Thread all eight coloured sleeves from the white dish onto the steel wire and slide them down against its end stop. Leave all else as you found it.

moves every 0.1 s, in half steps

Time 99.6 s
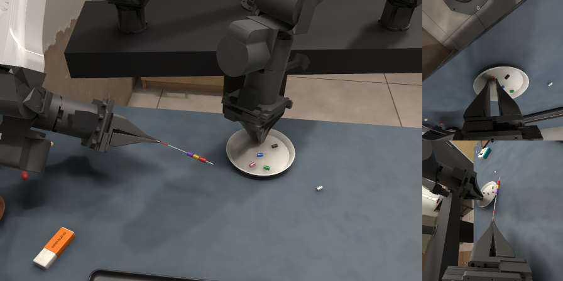C544 R477613368587548513473567431000 L519628383483595476581500442013

L494514487494496499487
L497508493497496500500
L498502497498496501500
L499500498
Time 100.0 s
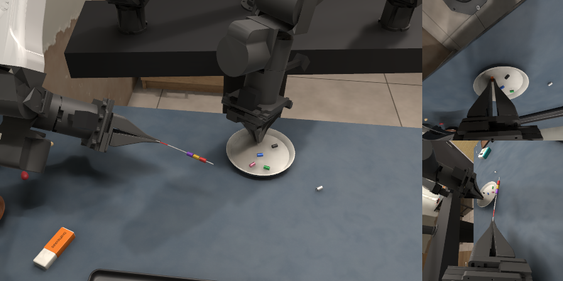C544 R477613368587548513473567431000 L519628383483595475581500442005

hold
hold
hold
hold
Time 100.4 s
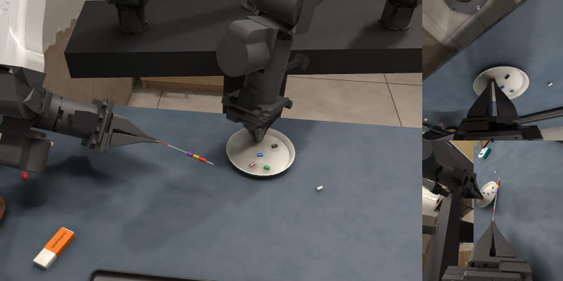C544 R477613368587548513473567431000 L519628383483595476581500442005

hold
hold
hold
hold
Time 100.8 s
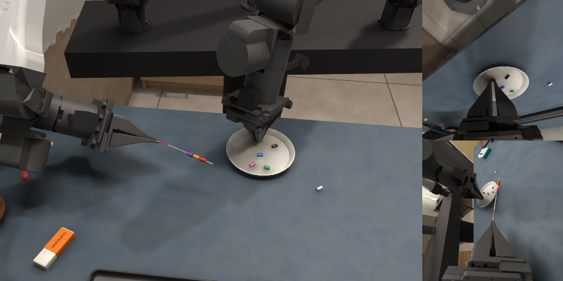C544 R477613368587548513473567431000 L519628383483595476581500442005

hold
hold
L498470497
L498442494497494502500
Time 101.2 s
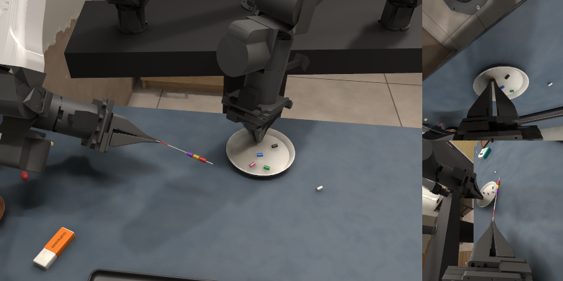C544 R477613368587548513473567431000 L519628383483595476581500442005

L499418486491484505500
L496404470486468508500
L486418447478440520500
L477442426471414531500
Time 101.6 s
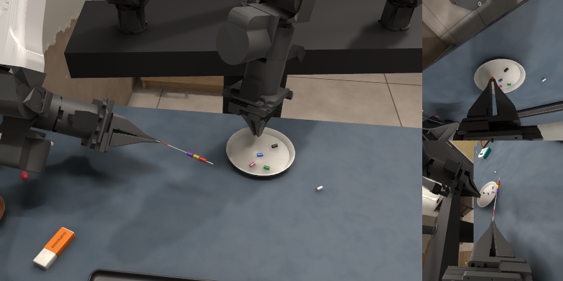C544 R477613368587548513473567431000 L519622381484594472588501452005

L470468411467394539500
L465486395465380549500
L468494387463376556500
L469496384462374561500
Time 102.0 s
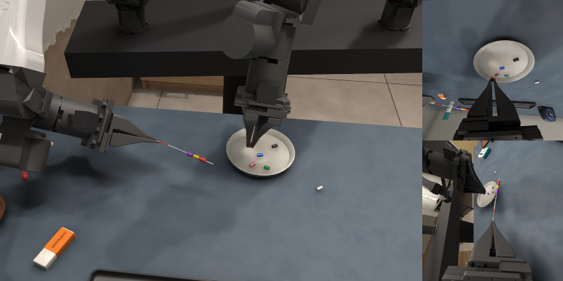C544 R477613368587548513473567431000 L515621371486587453599514497005

L473494383463376568500
L474488385462380571500
L473480393462388574500
L473472406463398576500
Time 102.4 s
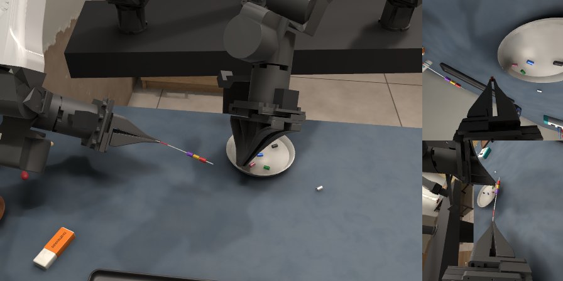C544 R477613368587548513473567431000 L510618358490575435581545539005

L473464422465412572500
L474456439467424567500
L472442456469438563500
L466428473469450558500
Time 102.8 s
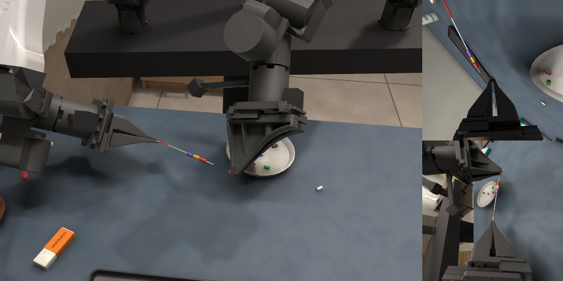C544 R477613368587548513473567431000 L507613351493564423549569553005

L466428489473464547500
L469430497476474537500
L479432496
L489442493
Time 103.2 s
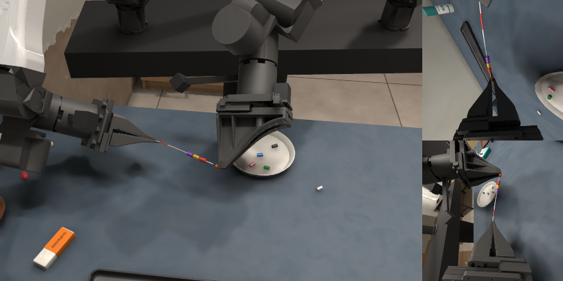C544 R477613368587548513473567431000 L502610352493558419534578553005

L498458491490490513500
L501472492495492509500
L501476492
L502476493497496505500
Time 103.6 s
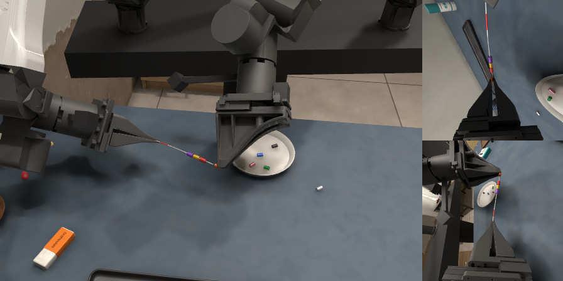C544 R477613368587548513473567431000 L502610351494558419532579553005

L501476494
hold
hold
hold
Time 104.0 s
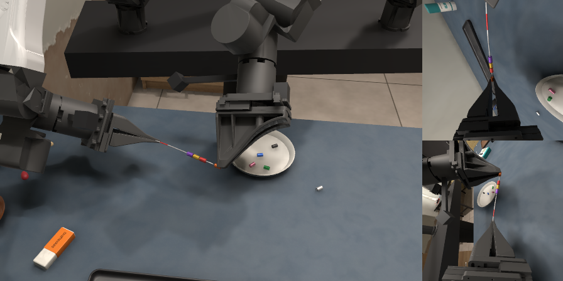C544 R477613368587548513473567431000 L503610351494558419532579553005

hold
hold
hold
hold
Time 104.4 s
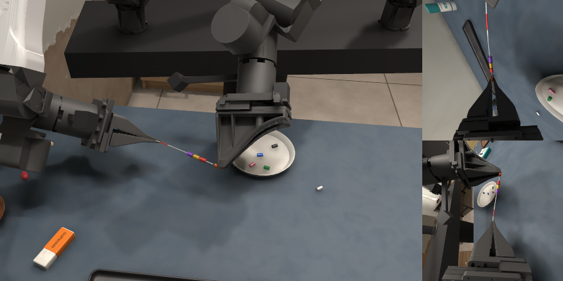C544 R477613368587548513473567431000 L503610351494558419532579553005

hold
hold
R498502501503502500500 L499478496496500501500
R499502498506502501500 L500480497496502498500
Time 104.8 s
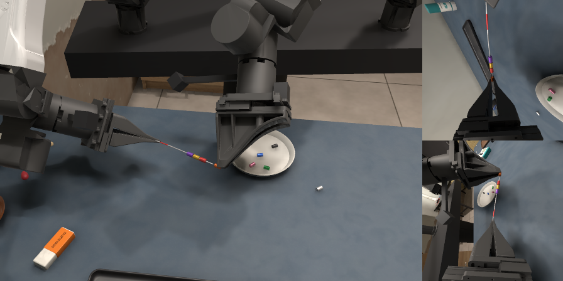C544 R477613368587548513473567431000 L503610351494558419532579553005

hold
R500502500 L500480497494500499500
R498502501503500500500 L499478496
hold
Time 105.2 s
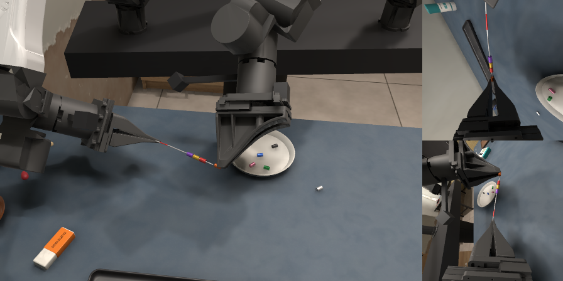C544 R477613368587548513473567431000 L502610351494558419532578553005

hold
hold
hold
hold
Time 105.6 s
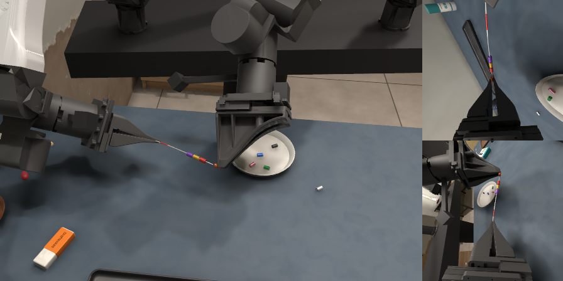C544 R477613368587548513473567431000 L502610351494558419532578553005

hold
hold
hold
hold
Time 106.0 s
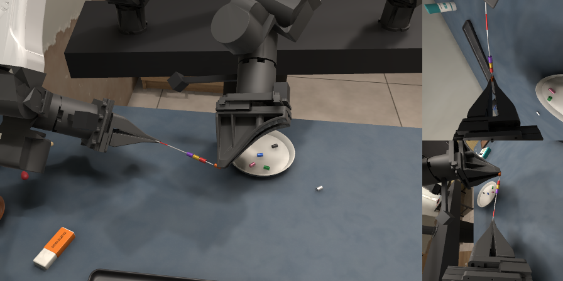C544 R477613368587548513473567431000 L502610351494558419532578553005

hold
hold
hold
hold
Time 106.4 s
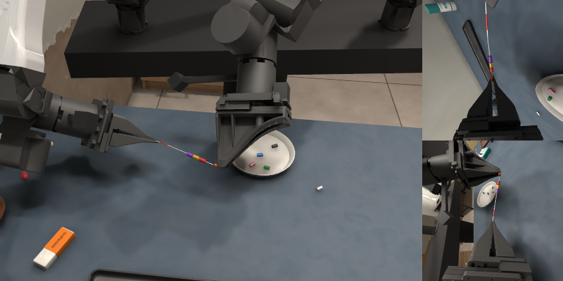C544 R477613368587548513473567431000 L502610351494558419532578553005

hold
L498480497497502502500
L493482501498504504500
L488482502499506506500
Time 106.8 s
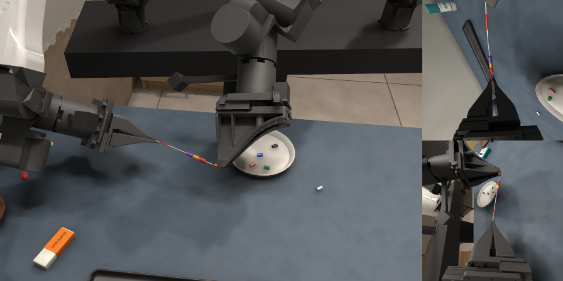C544 R477613368587548513473567431000 L503610351494558419532578553005

L484484505502508506500
L481486508503510507500
L479486509503512507500
L481486508
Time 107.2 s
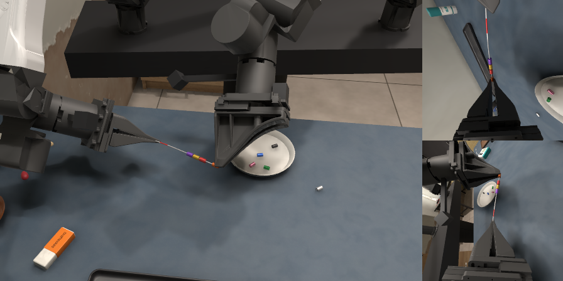C544 R477613368587548513473567431000 L501610352491559420532578553005

hold
hold
hold
hold
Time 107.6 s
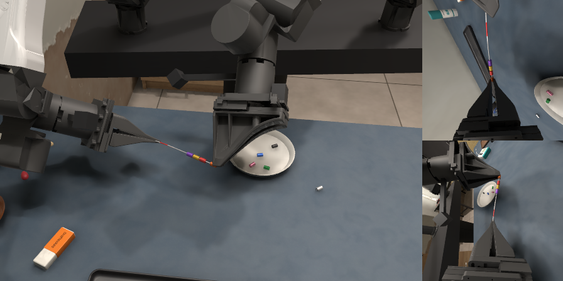C544 R477613368587548513473567431000 L501610352490559420532578554005

hold
hold
hold
hold
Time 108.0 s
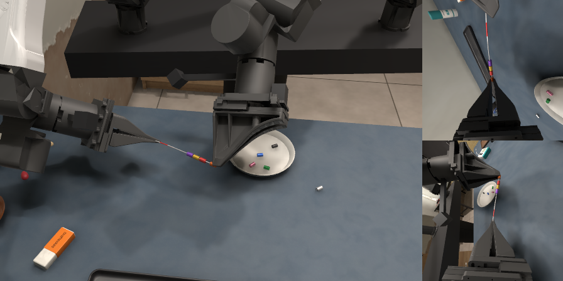C544 R477613368587548513473567431000 L501610352489559420532578554005

hold
hold
hold
hold
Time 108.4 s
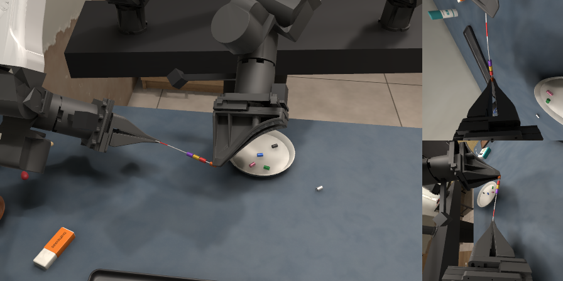C544 R477613368587548513473567431000 L501610352489559420532578554005

hold
hold
hold
hold
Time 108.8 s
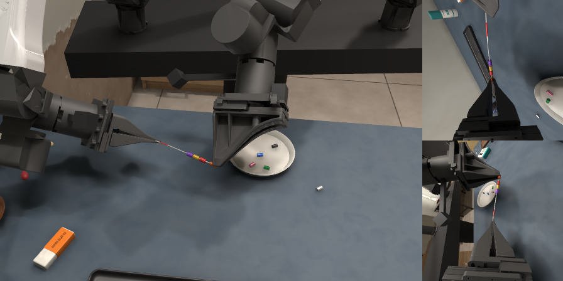C544 R477613368587548513473567431000 L501610352489559420532578554005

hold
hold
hold
hold
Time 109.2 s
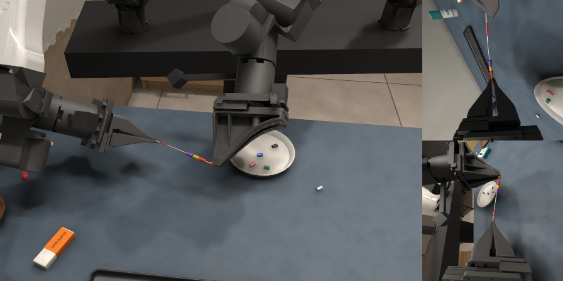C544 R477613368587548513473567431000 L501610352489559420532578554005

hold
hold
hold
hold
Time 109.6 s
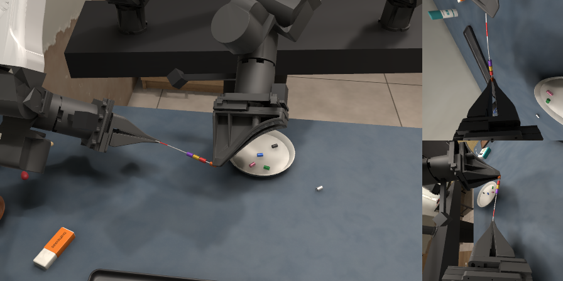C544 R477613368587548513473567431000 L501610352489559420532578554005

hold
hold
hold
hold
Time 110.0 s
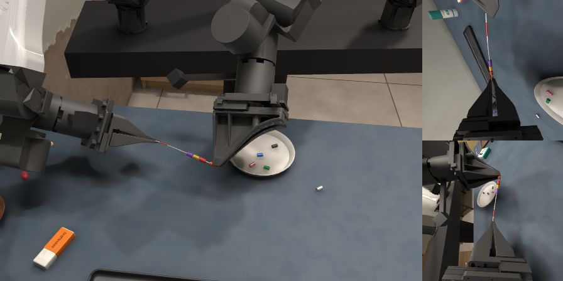C544 R477613368587548513473567431000 L501610352489559420532578554005

hold
hold
hold
hold
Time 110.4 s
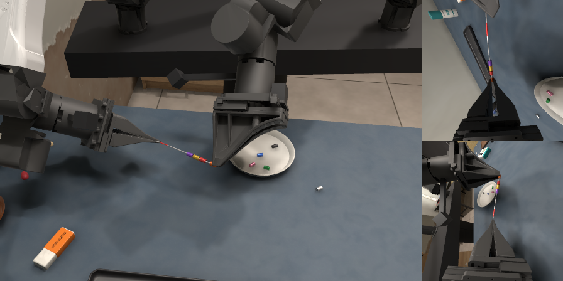C544 R477613368587548513473567431000 L501610352489559420532578554005

hold
hold
hold
hold
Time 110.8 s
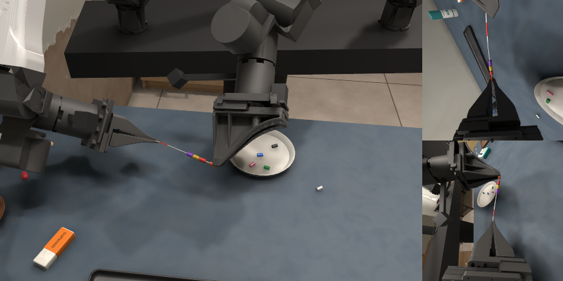C544 R477613368587548513473567431000 L501610352489559420532578554005

hold
hold
hold
hold
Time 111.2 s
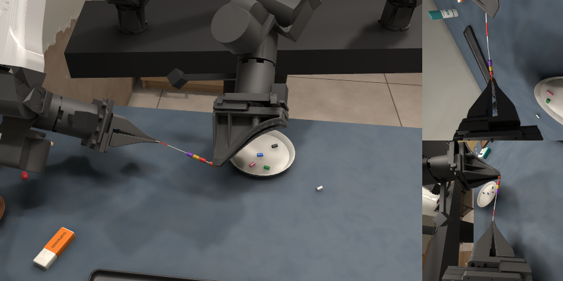C544 R477613368587548513473567431000 L501610352489559420532578554005

L484480503498506507500
L478476505496508508500
L474474506
L471472505496510511500
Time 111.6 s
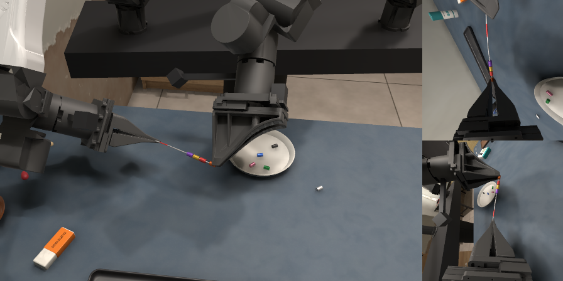C544 R477613368587548513473567431000 L500610353489559420532578554005

L469472507
L469472507496510511500
L468472508
L468472508
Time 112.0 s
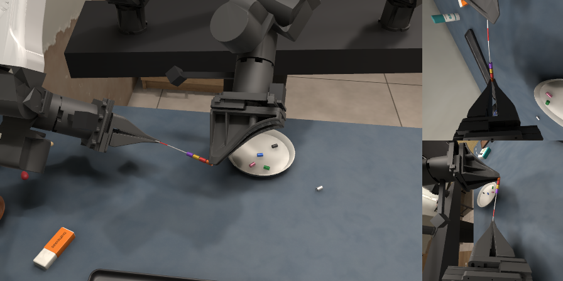C544 R477613368587548513473567431000 L499610353487560421532578553005

L471472508495510509500
L469472507496510511500
L471472505
L472472507
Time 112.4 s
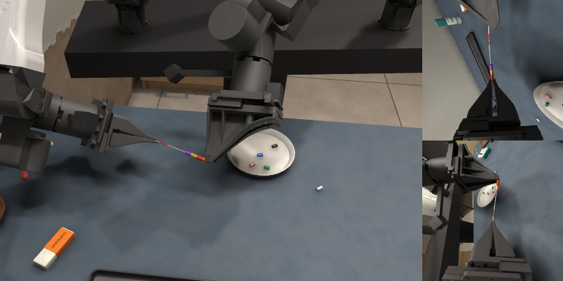C544 R477613368587548513473567431000 L497610354485559421532578553005

L472474507496510508500
L472474510
hold
L475474504496508508500
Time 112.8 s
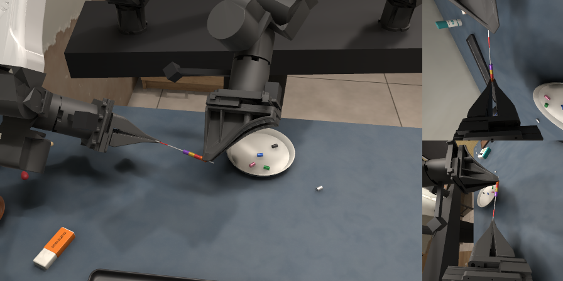C544 R477613368587548513473567431000 L497610355484560422532578553005

hold
hold
hold
hold
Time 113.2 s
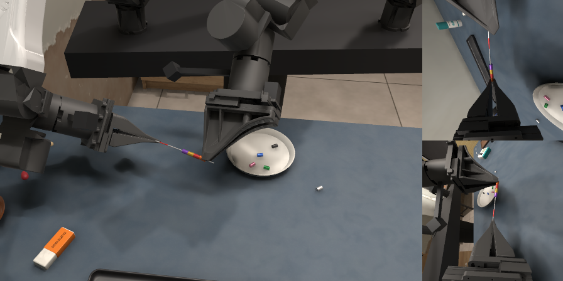C544 R477613368587548513473567431000 L496610355483560422532578553005

hold
hold
hold
hold
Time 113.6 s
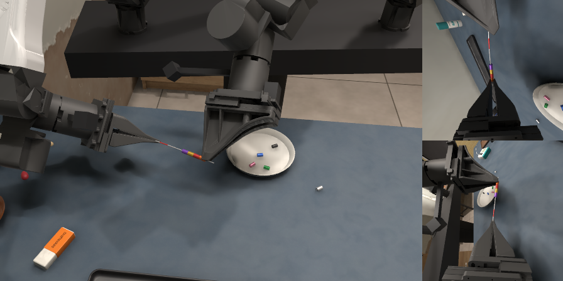C544 R477613368587548513473567431000 L496610355483560422532578553005

hold
hold
hold
hold
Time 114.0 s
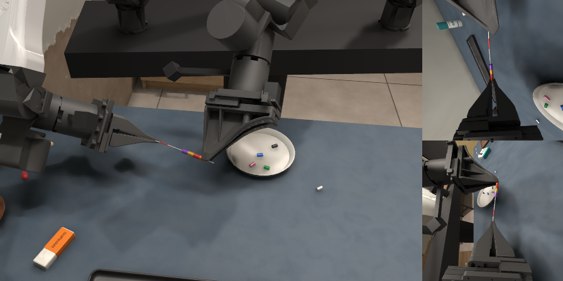C544 R477613368587548513473567431000 L496610355483560422532578553005

hold
hold
hold
hold
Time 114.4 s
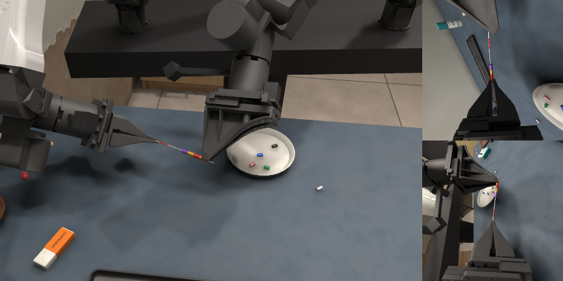C544 R477613368587548513473567431000 L496610355483560422532578553005

hold
hold
hold
hold
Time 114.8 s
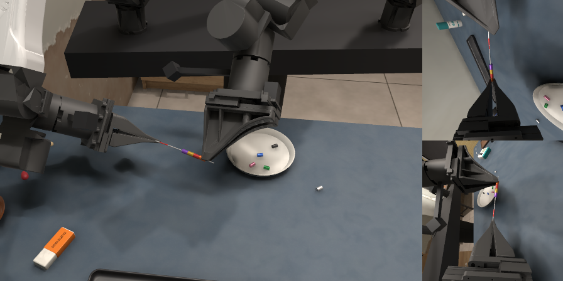C544 R477613368587548513473567431000 L496610355483560422532578553005

hold
hold
hold
hold
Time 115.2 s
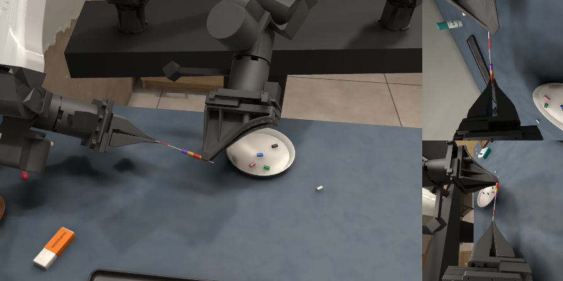C544 R477613368587548513473567431000 L496610355483560422532578553005

hold
L481474502
hold
hold
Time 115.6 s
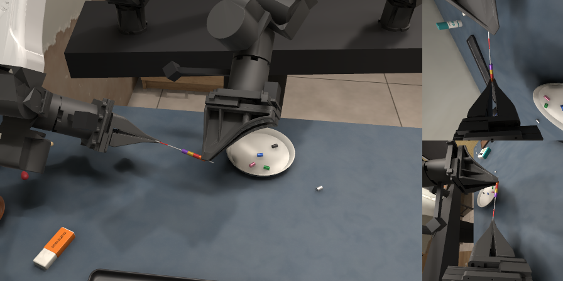C544 R477613368587548513473567431000 L496610355483560422532578553005

hold
hold
hold
hold
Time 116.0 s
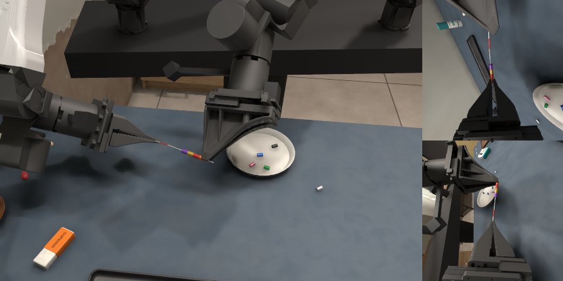C544 R477613368587548513473567431000 L496610355483560422532578553005

hold
hold
L481474502496506508521
hold
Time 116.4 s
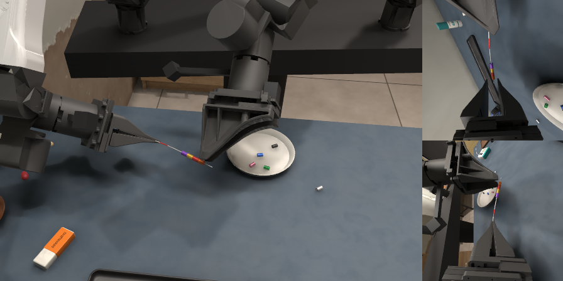C544 R477613368587548513473567431000 L496610355483560422532578553026

hold
hold
hold
hold
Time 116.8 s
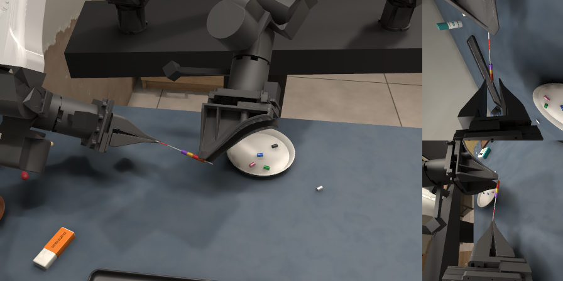C544 R477613368587548513473567431000 L496610355483560422532578553026

hold
hold
hold
L506456508495506507500
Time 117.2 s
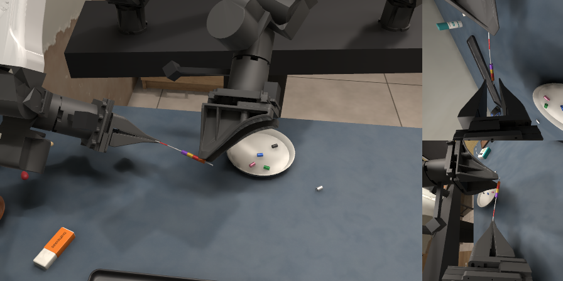C544 R477613368587548513473567431000 L496610355483560422532578553026

L527444514494508502500
L539458520501528479500
L537480524508550455500
L529514520514572435500
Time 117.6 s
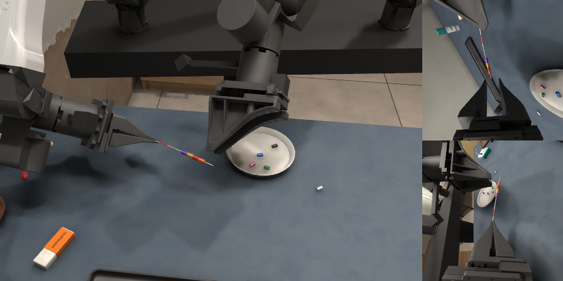C544 R477613368587548513473567431000 L500608357481561423540576551026

L529552530522590416487
L524562540524604412500
L524578550526614408500
L538592564529620408500
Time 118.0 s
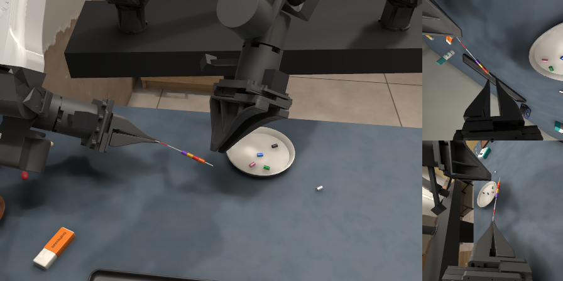C544 R477613368587548513473567431000 L501609357476571434582551526013

L551590570530624409500
L558574569529626418500
L560556562528630426500
L561544557527632435500
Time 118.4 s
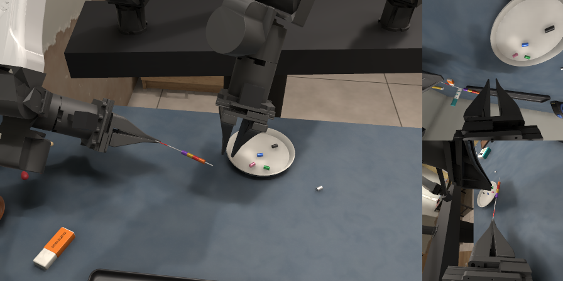C544 R477613368587548513473567431000 L506616363475585453597518481013

L561542554526634443500
L557548549525626452500
L555554546524616460500
L545562541525594470500
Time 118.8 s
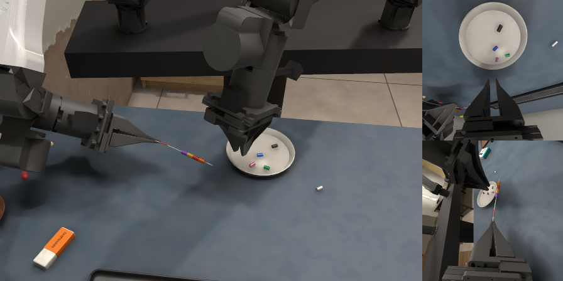C544 R477613368587548513473567431000 L510618366474592469579502439013

L537564534521574478500
L527554527519550485500
hold
hold
